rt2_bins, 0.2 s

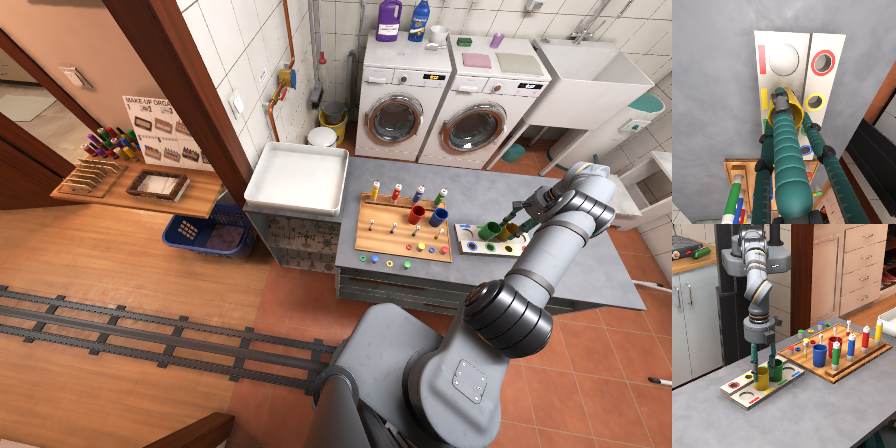R 723 -112 75, 0 0 -100, -26 -97 0, 52. Base. Camera -5 207 839, 41 29 -87, 57 -82 0

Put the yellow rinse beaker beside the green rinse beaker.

0 128 128 128 128 128 128 121 128 128 128
